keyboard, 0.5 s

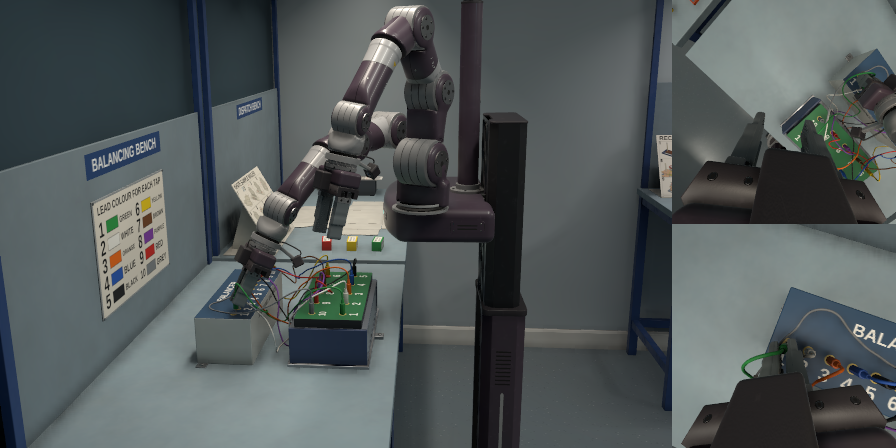R -229 549 1526, -44 87 -20, -41 0 91, 11. L -24 357 1390, -23 97 -11, -49 -1 87, 50. Base. Camera 696, 0 24 97, 100 2 0

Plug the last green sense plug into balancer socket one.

R> a10 s15 q3 x11
